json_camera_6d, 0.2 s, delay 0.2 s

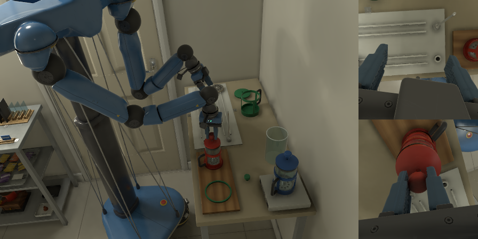R 148 72 1382, 12 77 63, -97 -5 24, 26. L 144 -150 1504, 52 69 50, -19 67 -72, 88. Base. Camera 1136, -12 -77 -63
{"right": {"position": [0.148, 0.072, 1.382], "rotation": [-0.216, 0.640, -0.737, -0.969, -0.051, 0.240], "gripper": 0.026}, "left": {"position": [0.144, -0.150, 1.504], "rotation": [0.830, -0.281, -0.482, -0.192, 0.668, -0.719], "gripper": 0.088}, "base": [0.000, 0.000, 0.000]}

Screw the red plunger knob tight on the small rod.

{"right": {"position": [0.148, 0.075, 1.384], "rotation": [-0.906, 0.346, -0.246, -0.407, -0.545, 0.733], "gripper": 0.000}, "left": {"position": [0.145, -0.149, 1.504], "rotation": [0.830, -0.280, -0.482, -0.192, 0.668, -0.719], "gripper": 0.088}, "base": [0.000, 0.000, 0.000]}
